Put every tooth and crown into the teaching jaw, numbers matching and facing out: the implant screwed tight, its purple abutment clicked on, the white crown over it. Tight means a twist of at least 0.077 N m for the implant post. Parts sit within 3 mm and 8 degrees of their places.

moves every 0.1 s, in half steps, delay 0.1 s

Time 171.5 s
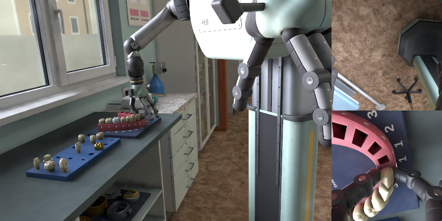C514 R465584570502600499586498449013t500484644i523578645m500515646r477578645e515467600 L533523333500600501457499590126t500576645i523426647m500426647r477426647e599417344

Rt500499500m500501500
R502498500t500497500m500503500
R502496500t500496500m500504500
R502492500i500505498r500504498
R502478502i500513493r500513492
R500464500t500498500i500514492r500514492
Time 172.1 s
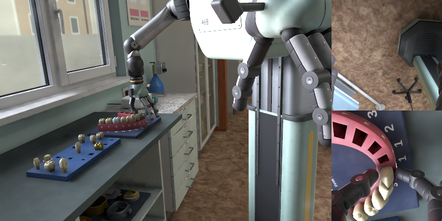C514 R465583570502600499586498449021t500480645i523579644m500519646r477579645e515467600 L533523333500600501457499590126t500576645i523426647m500426647r477426647e599417344

R484456498i500513492m500501500r500513492e508502501
R463456493i500511492r500510493
R445466461500498500500i500509493r500509493
R436478425500496500500i500507494r500507494
R437490401500496500500r500505496
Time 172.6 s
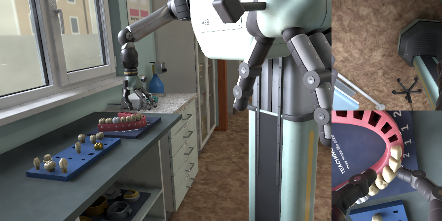C514 R457573566501600499586498449024t500478645i523598633m500520646r477597633e512467600 L533523333500600501457499590126t500576645i523426647m500426647r477426647e600417344

R442496392500496500500i500503498
R444498390500494502500
R444498394500494502500
R437498397500494502500
R431498398500494500500
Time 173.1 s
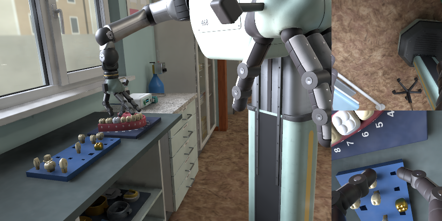C514 R441572538501600499589499453025t500478645i523603629m500520646r477602629e484473591 L533523333500600501457499590126t500576645i523426647m500426647r477426647e600417344

R429500402500494500500e400512424
R427500402500494502500
R427496402500494502500
R432498404500494500500
R431498402500494502500e429494398
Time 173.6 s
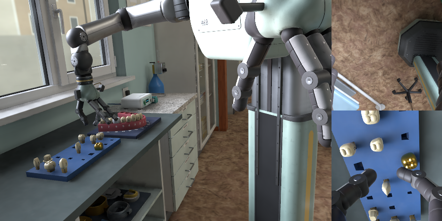C514 R421572511501600500591499459025t500478645i523603629m500520646r477602629e457477570 L533523333500600501457499590126t500576645i523426647m500426647r477426647e600417344

R431498402500494502500e438488395
R427498402500494502500e443486384
R430502404500494502500e453490381
R432504408500494502500e465492379
R441510419
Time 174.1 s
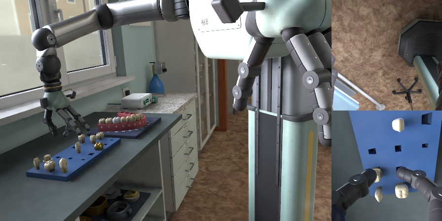C514 R401572484501600500593499464025t500478645i523603629m500520646r477602629e441474540 L533523333500600501457499590126t500576645i523426647m500426647r477426647e600416344

R451514432498498502500
R464520450500498502500
R476524471500498502500
R488522485
R498514498
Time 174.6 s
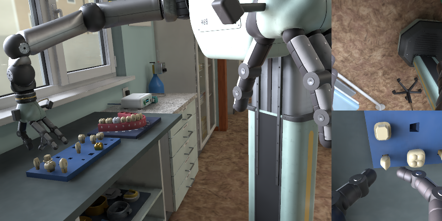C514 R389577467501600500594500466025t500478645i523603629m500520646r477602629e437477516 L533523333500600501457499590126t500576645i523426647m500426647r477426647e600417344

hold
hold
R502498502
R502500500
R502506500
